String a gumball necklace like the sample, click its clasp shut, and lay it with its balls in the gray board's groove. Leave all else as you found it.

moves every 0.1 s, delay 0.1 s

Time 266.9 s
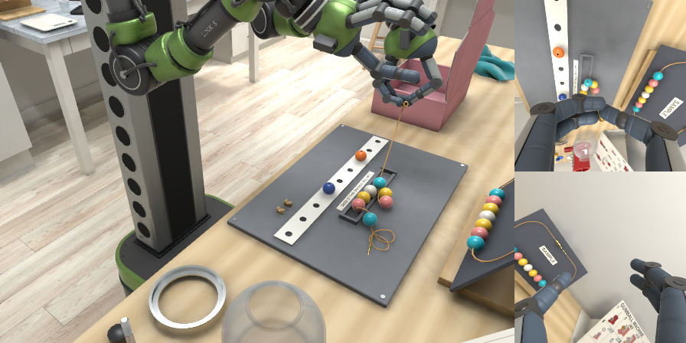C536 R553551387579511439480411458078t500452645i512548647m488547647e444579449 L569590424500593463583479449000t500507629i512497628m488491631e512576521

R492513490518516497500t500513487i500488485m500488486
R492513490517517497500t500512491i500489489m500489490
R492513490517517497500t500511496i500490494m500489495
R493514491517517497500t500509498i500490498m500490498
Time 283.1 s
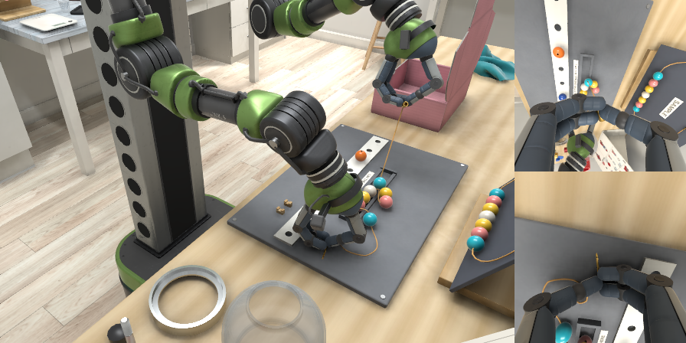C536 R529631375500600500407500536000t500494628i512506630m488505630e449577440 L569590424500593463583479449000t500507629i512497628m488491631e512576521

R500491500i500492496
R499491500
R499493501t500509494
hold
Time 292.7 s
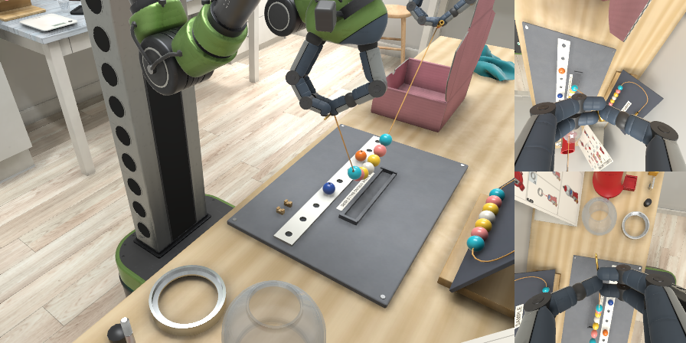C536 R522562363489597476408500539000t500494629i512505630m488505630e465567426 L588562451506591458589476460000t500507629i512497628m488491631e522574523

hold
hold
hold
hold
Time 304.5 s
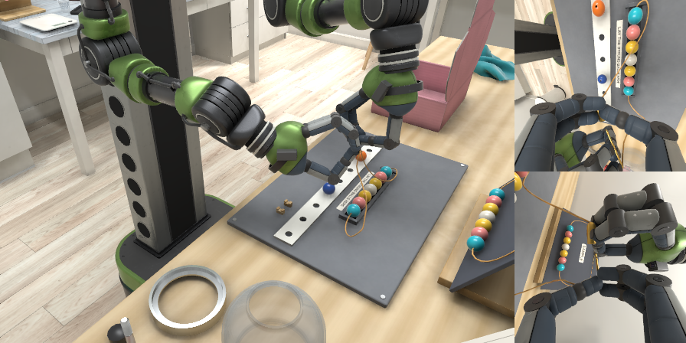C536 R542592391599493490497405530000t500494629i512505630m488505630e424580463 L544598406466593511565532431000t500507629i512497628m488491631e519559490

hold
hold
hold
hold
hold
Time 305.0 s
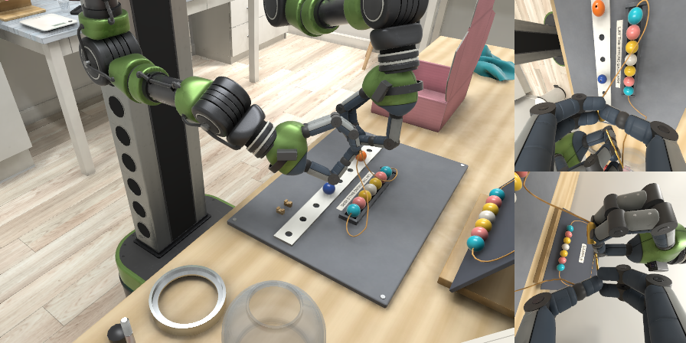C536 R542592391599493490497405530000t500494629i512505630m488505630e424580463 L544598406466593511565532431000t500507629i512497628m488491631e519559490

hold
R499501502502502499500
R498503504504505498500
R497505505506507497500
R496505506507508497500 L500499502
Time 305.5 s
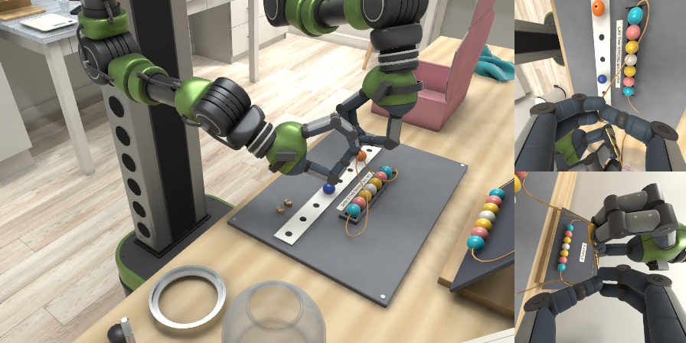C536 R541593392599493486497404527000t500494629i512505630m488505630e423580464 L544598406466593511565532431000t500507629i512497628m488491631e519559490

R496504505507507497500
R497503505506506497500
R498502503 L500499501
hold
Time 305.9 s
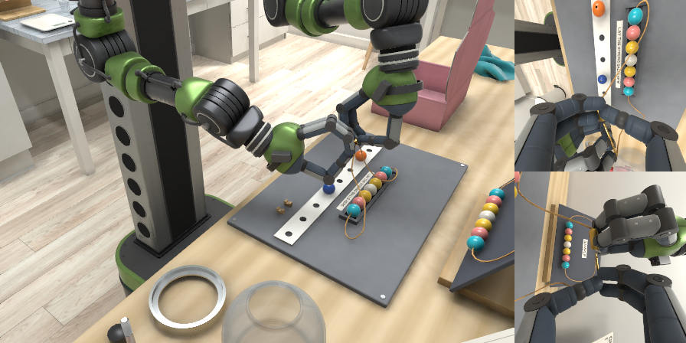C536 R540594393597491478495402520000t500494629i512505630m488505630e420580466 L544598406466593511565532431000t500507629i512497628m488491631e519559490

hold
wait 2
R500500503
R500500505
R501500506
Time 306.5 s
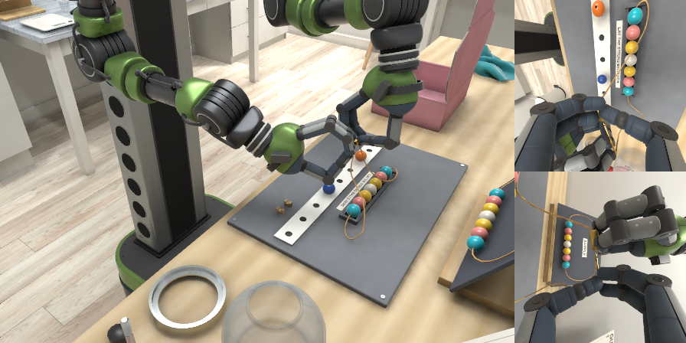C536 R540595393597490477495402519000t500494629i512505630m488505630e420579466 L544598406466593511565532431000t500507629i512497628m488491631e519559490

R501500506
R501500506
R500500506
R501500507
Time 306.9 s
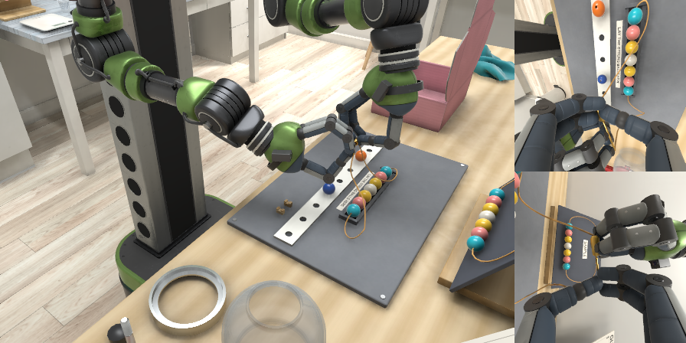C536 R541595394597490477495402519000t500494629i512505630m488505630e419579466 L544598406466593511565532431000t500507629i512497628m488491631e519559490

R501500506
R500500505
Rt500508495i500491493
hold
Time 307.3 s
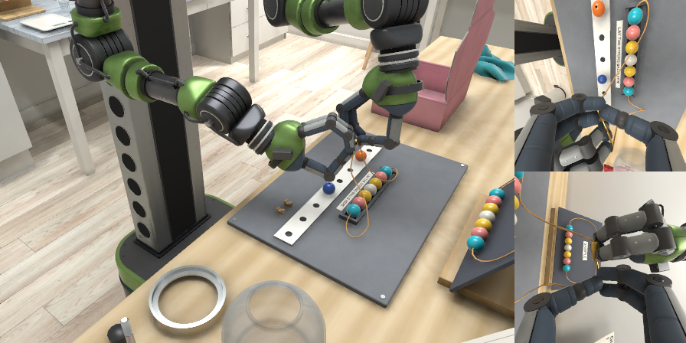C536 R541595396597490477495402520000t500494629i512505630m488505630e419579466 L544598406466593511565532431000t500507629i512497628m488491631e519559490

hold
hold
hold
hold
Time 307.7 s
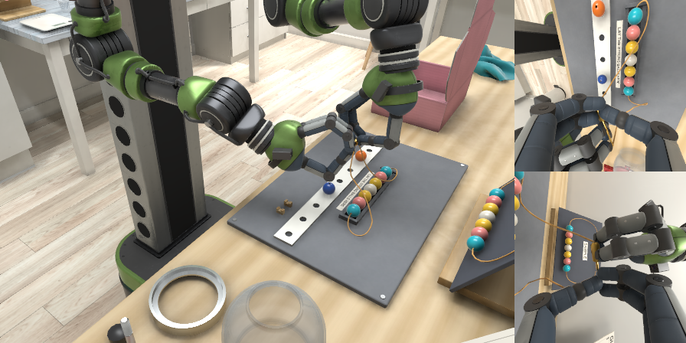C536 R541595396597490477495402520000t500494629i512505630m488505630e418579466 L544598406466593511565532431000t500507629i512497628m488491631e519559490

R500499502
R500500503
R500500504
R500500504
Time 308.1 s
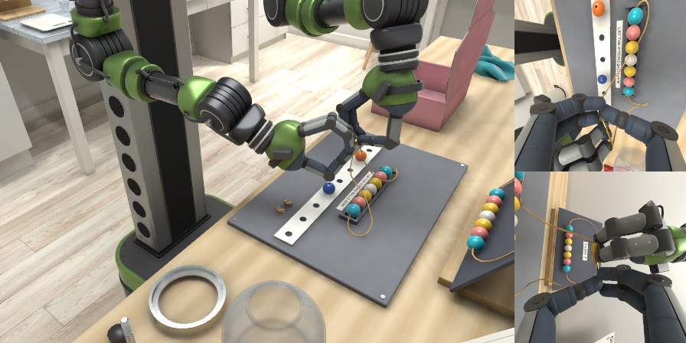C536 R541595396597490477495402519000t500494629i512505630m488505630e418579466 L544598406466593511565532431000t500507629i512497628m488491631e519559490

R500500505 L500499501
hold
hold
hold
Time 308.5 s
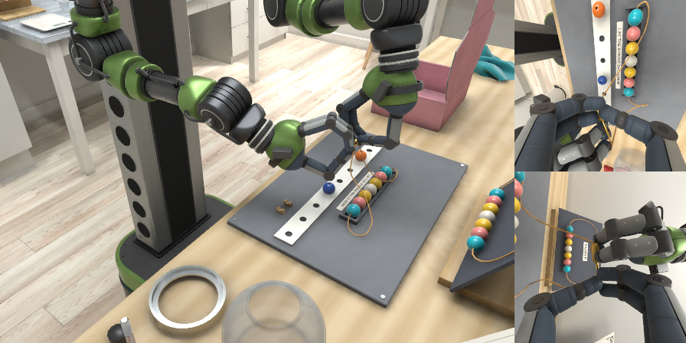C536 R541595397597490477495402520000t500494629i512502628m488505630e418579467 L544598406466593512565532431000t500507629i512497628m488491631e519559490

Rt500509495i500496498
hold
hold
Rt500504498i500498499m500496498
Rt500499500i500500499m500499500
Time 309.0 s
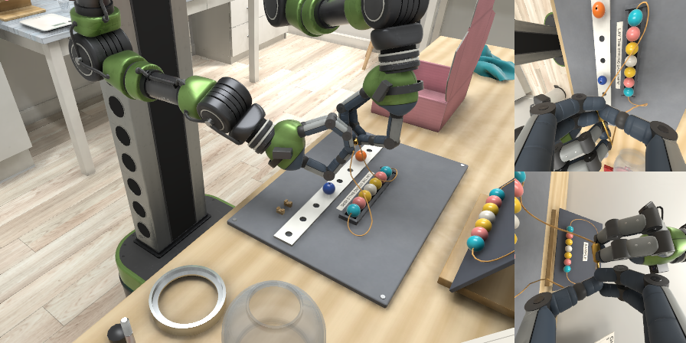C536 R541595397597490477495402520000t500495629i512502628m488505631e418579467 L544598406466593512565532431000t500507629i512497628m488491631e519559490

Rt500498500i500501500m500501500
Rt500497500i500503500m500503500
R500499502t500491500i500509501m500509500
Ri500510501
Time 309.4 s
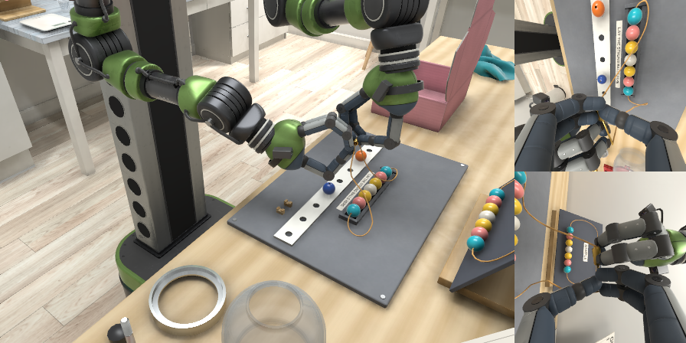C536 R541596397597490477495402520000t500493629i512503629m488506631e418579467 L544598406466593511565532431000t500507629i512497628m488491631e519559490

hold
R500499501i500505501m500503500
hold
hold
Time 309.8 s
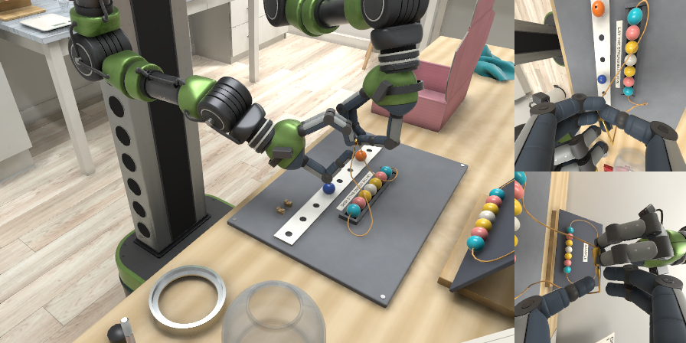C536 R541596397597490477495402520011t500485629i512513630m488514631e418579467 L544598406466593511565532431000t500507629i512497628m488491631e519559490

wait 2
R497499501
R492499501
R483499499
R474499494
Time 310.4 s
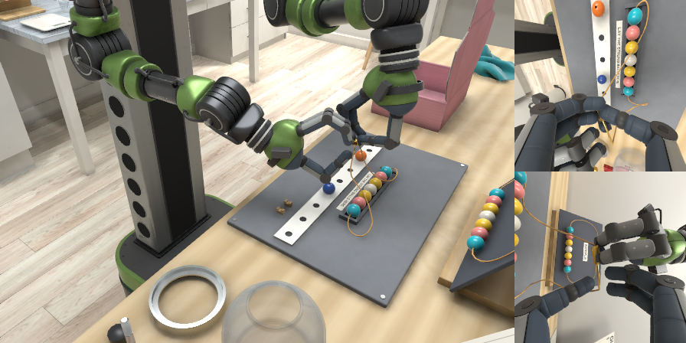C536 R540595397597490477495402519012t500485629i512514630m488514631e417579467 L544598406466593511565532431000t500507629i512497628m488491631e519559490

R467497484
R463494472
R460489464
R456486462
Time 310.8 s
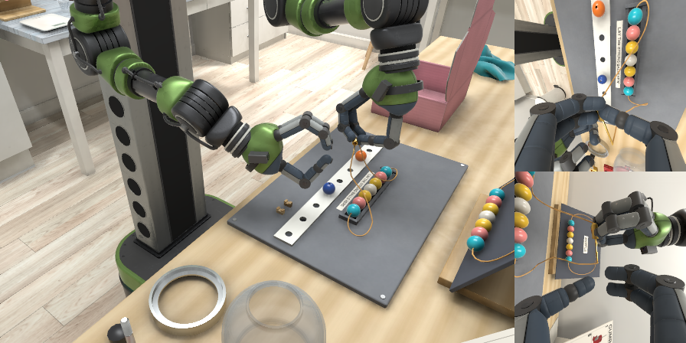C536 R529594391597490477495402519012t500485629i512514630m488514631e416578472 L544598406466593511565532431000t500507629i512497628m488491631e519559490

R453484464 L497500503500501499500
R451482466 L493501507498503497500
R450482467 L486503512497505494500
R450481468 L480505516495507492500
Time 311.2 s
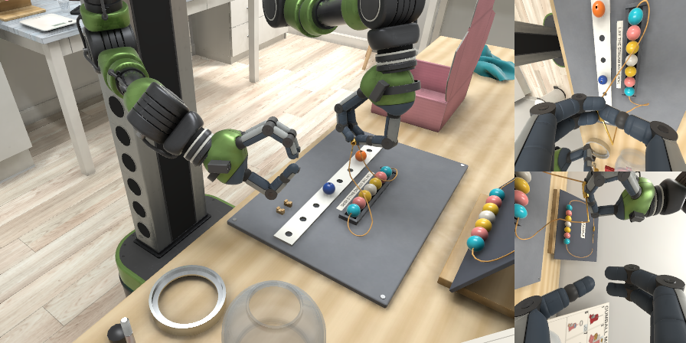C536 R514590379597490477495402519012t500485629i512514630m488514631e421579474 L543599407468594511564530430000t500507629i512497628m488491631e519560491

R455483472 L476508518495509491500
R462486477 L475511519494510490500
R474490484 L477515517494510490500
R486494491 L478519516494510490500
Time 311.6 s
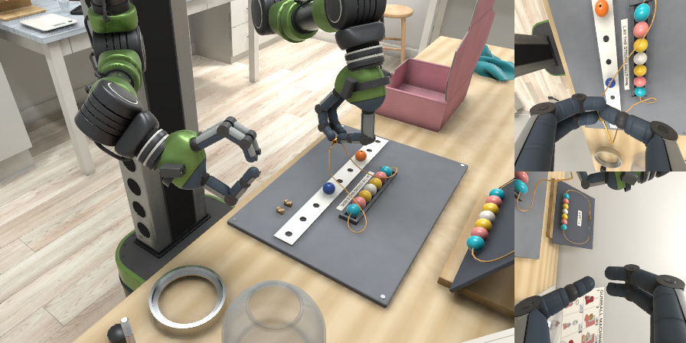C536 R499585370597490477495402520012t500485629i512514630m488514631e427579471 L536602412479597508560519422000t500507629i512497628m488491631e512567499

L481522513494510490500
L483525510494510490500
L485528507495509491500
L488530504495508492500
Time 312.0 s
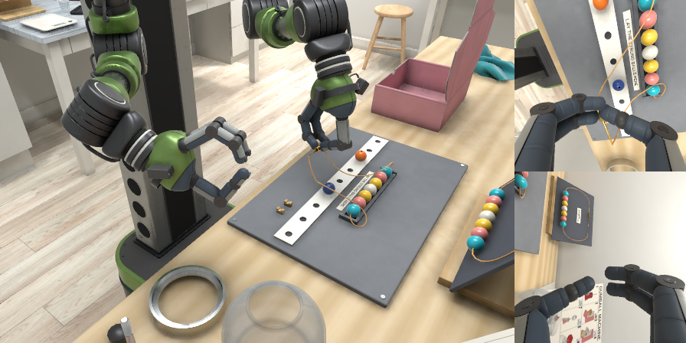C536 R497584368597490477495402520012t500485629i512514630m488514631e428580469 L530609416491600503552507415000t500507629i512497628m488491631e506573509

L490530502496506493500
L492530501497504496500
L494528500
L495524500
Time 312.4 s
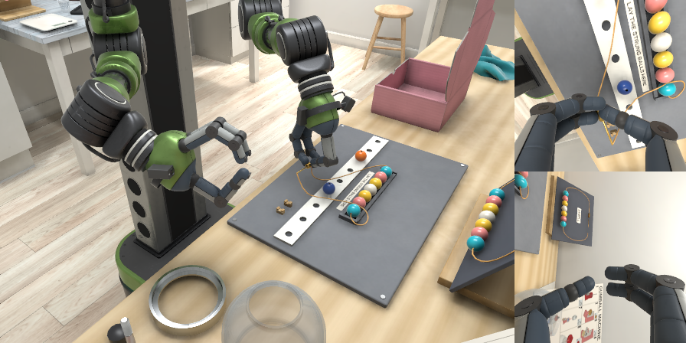C536 R497584368597490477495402520012t500485629i512514630m488514631e428580469 L527619416498600499546500411000t500507629i512497628m488491631e503575516

L497516500
L498508501
hold
hold
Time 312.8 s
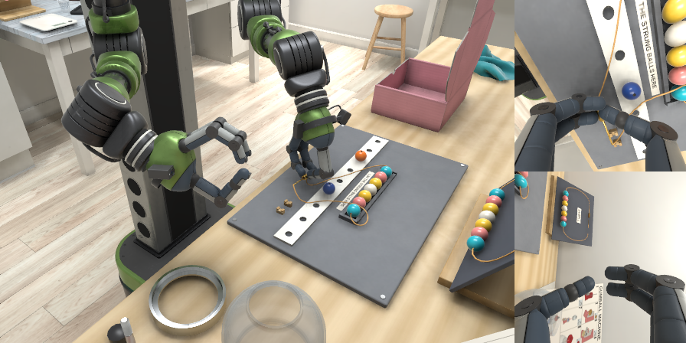C536 R497584368597490477495402520012t500485629i512514630m488514631e428580469 L526625416498600499546500411000t500507629i512497628m488491631e502576517

hold
L499502500
L498505498
L498508497
L498509497500499500500
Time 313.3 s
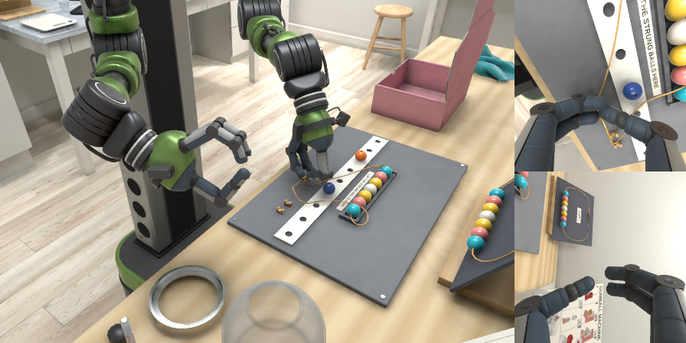C536 R497584368597490477495402520012t500485629i512514630m488514631e428580469 L525626415498600499546500411000t500507629i512497628m488491631e502576516

L499510499
L499509500
L499508501
L499506501
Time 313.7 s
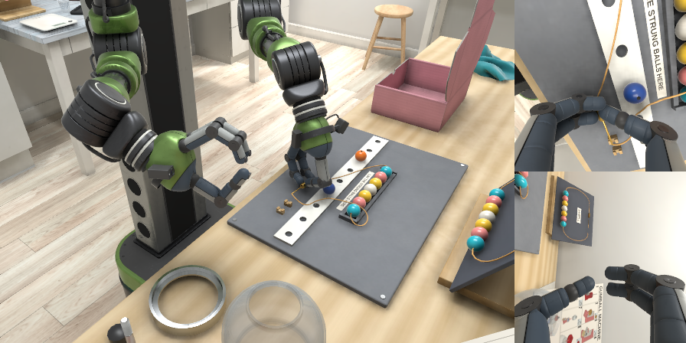C536 R497584368597490477495402520012t500485629i512514630m488514631e428580469 L525630414498600499547500412000t500507629i512497628m488491631e502575516

hold
L500502501
hold
hold
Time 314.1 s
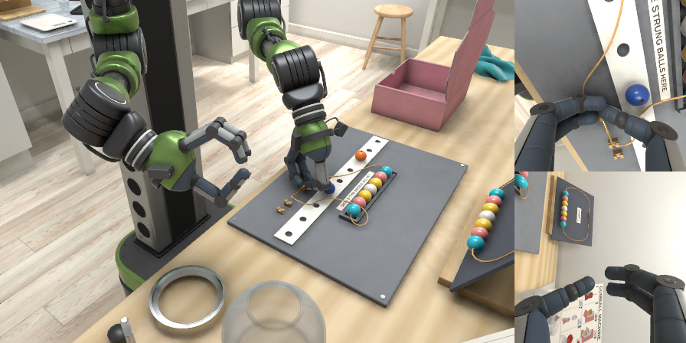C536 R497584368597490477495402520012t500485629i512514630m488514631e428580469 L525631414498600499547500412000t500507629i512497628m488491631e502575516

hold
Lt500497499m500511491
Lt500499500i500501500m500506496
Lt500501500i500499500m500499500
Lt500502500i500498500m500498500
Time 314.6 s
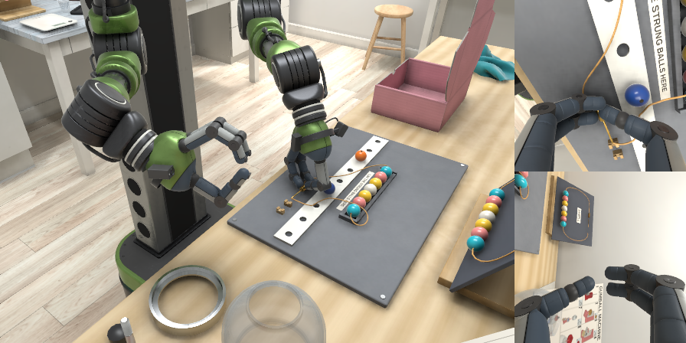C536 R497584368597490477495402520012t500485629i512514630m488514631e428580469 L525631414498600499547500412000t500507629i512497628m488491631e502575515

Lt500503500i500497500m500497500
Lt500503500i500496500m500497500
Lt500503500i500497500
Li500496501m500500499
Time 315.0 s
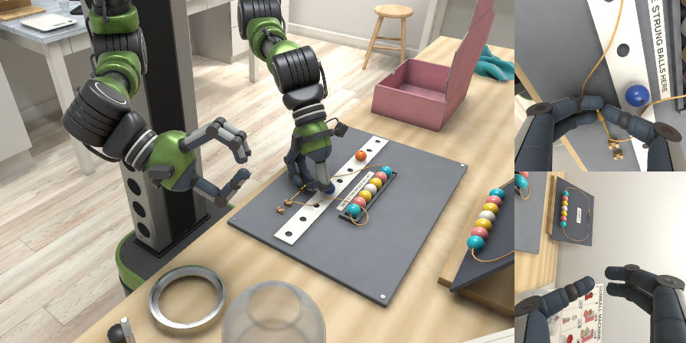C536 R497584368597490477495402520012t500485629i512514630m488514631e428580469 L525631414498600499547500412002t500510629i512494628m488488631e502575516

hold
L500499501500501500500i500497502
L500499501499502500500i500497502m500501500
L500499501499504501500
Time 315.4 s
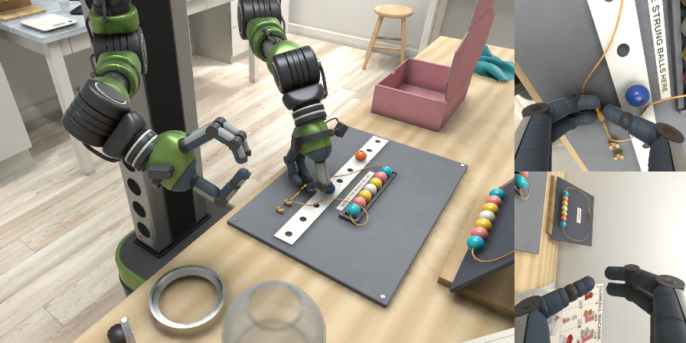C536 R497584368597490477495402520012t500485629i512514630m488514631e428580469 L525631414498600499546500411005t500512629i512491630m488488631e502575516

L500500501499505502500t500501501
L500500501499504502500
hold
hold
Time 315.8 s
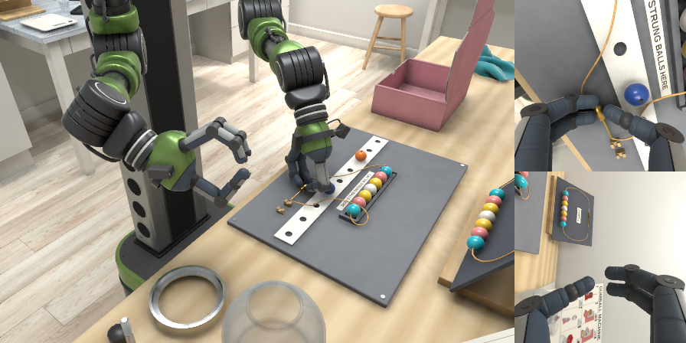C536 R497584368597490477495402520012t500485629i512514630m488514631e428580469 L525631414496600498542500409006t500512630i512489631m488489631e503575516

hold
L499500500499501501500
L499501499499502501500
L498501498
L497501497500501501500
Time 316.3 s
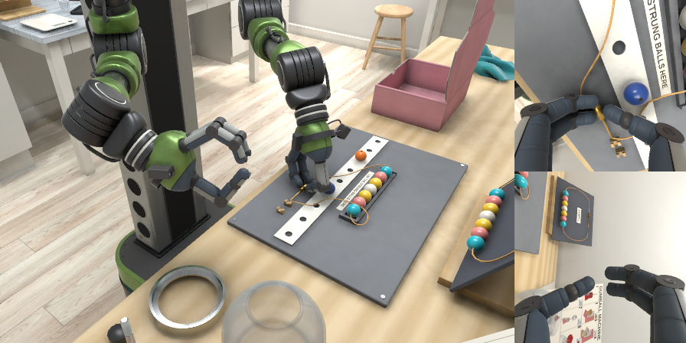C536 R497584368597490477495402520012t500485629i512514630m488514631e428580469 L525631414496600498541500409006t500512630i512489631m488489631e503576516

L496500497500501501500t500501500
L495500496
L496500497
L496500497
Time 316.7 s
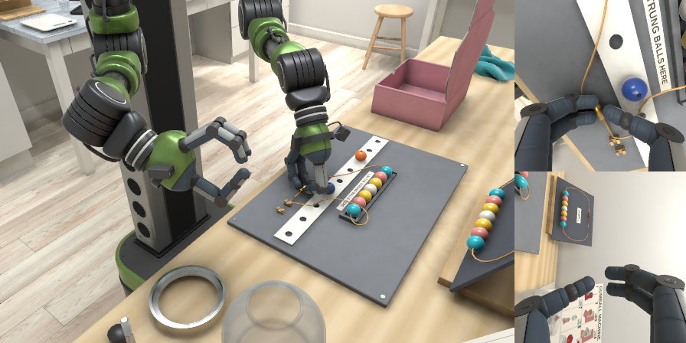C536 R497584368597490477495402520012t500485629i512514630m488514631e428580469 L524631413494600498540500408006t500512629i512489631m488489631e503575515

Lt500501501
hold
Lt500502502
hold
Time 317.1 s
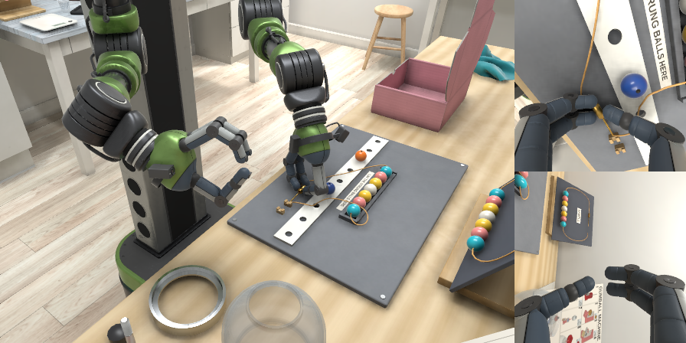C536 R497584368597490477495402520012t500485629i512514630m488514631e428580469 L523631412495600498540500408006t500512629i512488631m488489631e503575514

hold
L498500499i500502500
L498500498
L497500497i500503499
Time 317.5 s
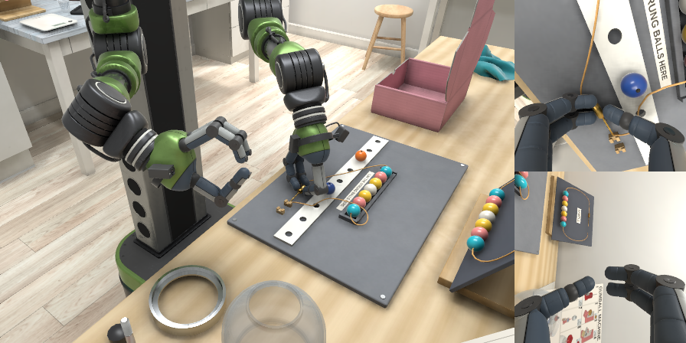C536 R497584368597490477495402520012t500485629i512514630m488514631e428580469 L523631412495600498540500408007t500512629i512487631m488489631e503575514

hold
L497500496
L496500496
L496500495t500502502i500504499
L495500495i500505498
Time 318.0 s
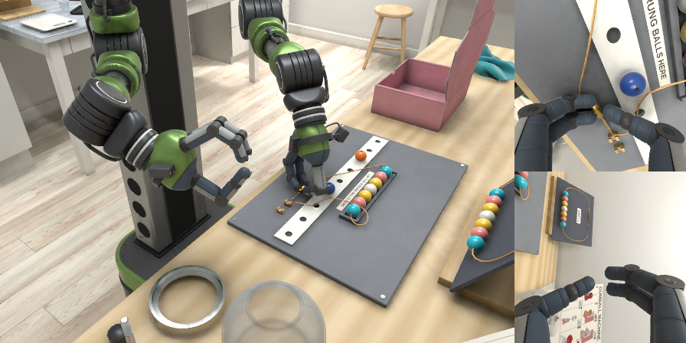C536 R497583368597490477495402520012t500485629i512514630m488514631e428580469 L523631412495600498540500408007t500512629i512486631m488488631e503575514

L495501494i500506498
L494501494m500501499
L494501494i500508497
L494501493t500503501
Li500509497
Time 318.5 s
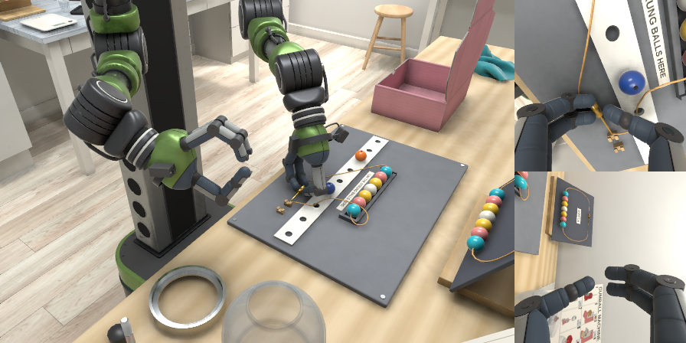C536 R497583369597490477495402520012t500485629i512514630m488514631e428580469 L523631411495600498540500408008t500512630i512485632m488488631e503575513

L499500499500500500500m500502499
L499500500t500503502i500510496
Li500511496
Lm500502499
hold
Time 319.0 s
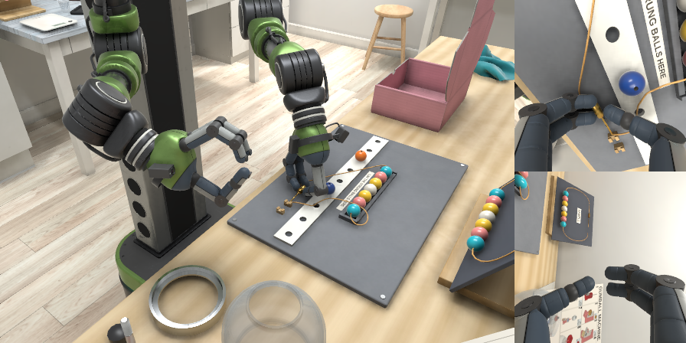C536 R497584368597490477495402520012t500485629i512514630m488514631e428580469 L523631412495600498539500408008t500513629i512487631m488489630e503575514

Li500509496
hold
Li500507496m500499500
L497500498t500507502i500502497m500494501
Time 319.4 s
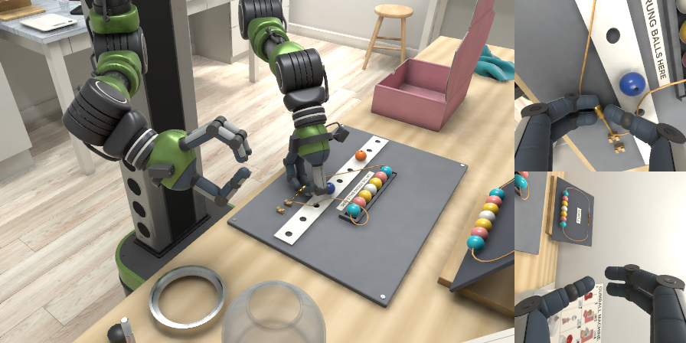C536 R497583368597490477495402520012t500485629i512514630m488514631e428580469 L523631412495600498539500408006t500513630i512489631m488490630e503575514

L498500499t500507501i500501497
L499496500t500508501i500500497
L499491500i500500498
L500482501
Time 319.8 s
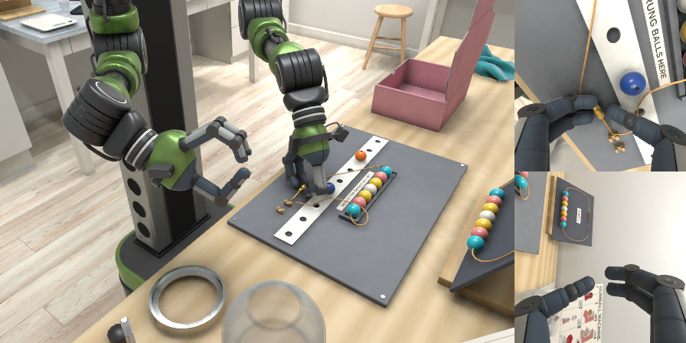C536 R497584368597490477495402520012t500485629i512514630m488514631e428580469 L523631412495600498539500408015t500518630i512488629m488485631e503575514

L500473501t500498500i500499500
L502464505499499500500t500496499i500499501
L504457510500497500500i500498502
L508454517500494499500i500497502
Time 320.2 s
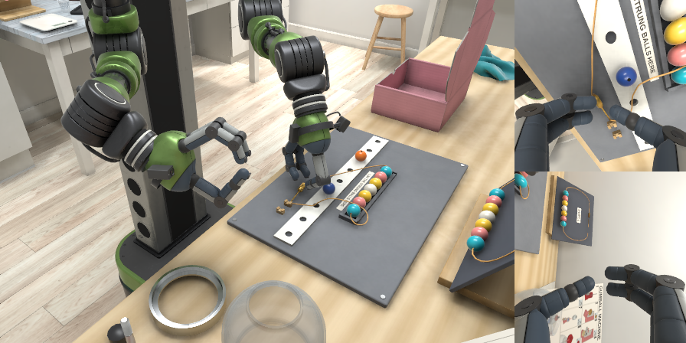C536 R497584368597490477495402520012t500485629i512514630m488514631e428580469 L523622412495600497540500408016t500518630i512487629m488484631e503575515

L511454523501490499500
L514457528501487498500
L515459532502485498500
L516460533502484498500
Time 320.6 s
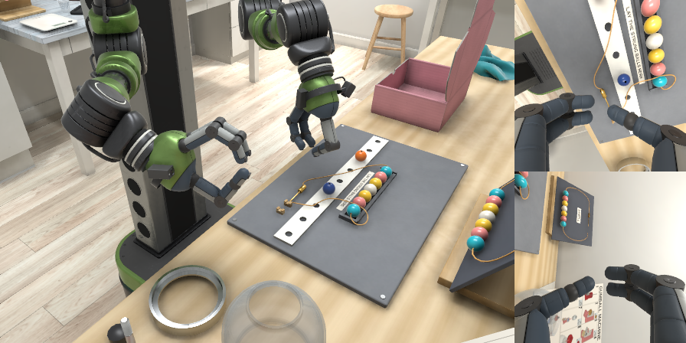C536 R497584368597490477495402520012t500485629i512514630m488514631e428580469 L526609418496600497548500412016t500517630i512484630m488484631e503576517

L516461533502484498500
L515465530502486498500
L512470526501488499500
L509479519501492499500
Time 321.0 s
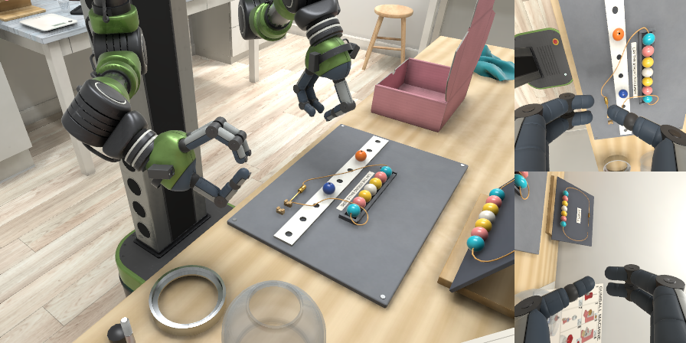C536 R497584368597490477495402520012t500485629i512514630m488514631e428580469 L532596428499600498563500422016t500517630i512484630m488484631e503577519

L505488511
L502495505
hold
hold
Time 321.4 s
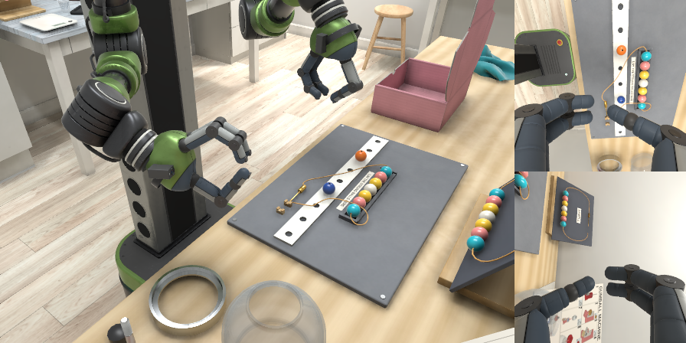C536 R497584368597490477495402520012t500485629i512514630m488514631e428580469 L534591433500600499568500427016t500517630i512484630m488484631e503577520

hold
hold
hold
hold
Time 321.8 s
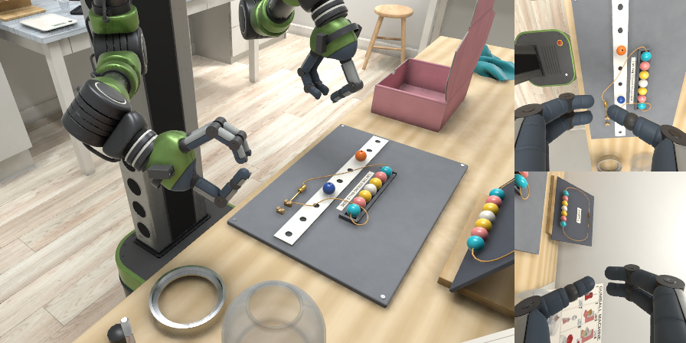C536 R497584368597490477495402520012t500485629i512514630m488514631e428580469 L534591433500600499568500427016t500517630i512484630m488484631e503577520

hold
hold
hold
hold
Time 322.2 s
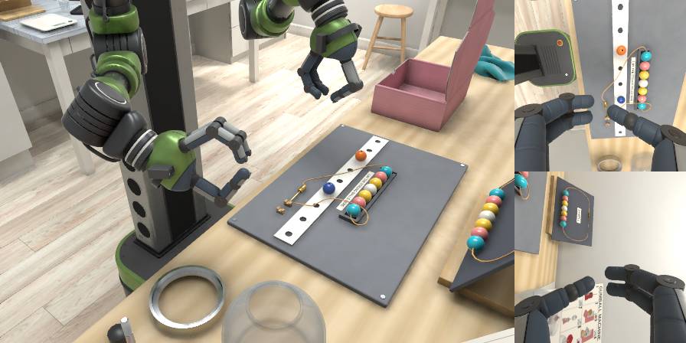C536 R497584368597490477495402520012t500485629i512514630m488514631e428580469 L534591433500600499568500427016t500517630i512484630m488484631e503577520

done
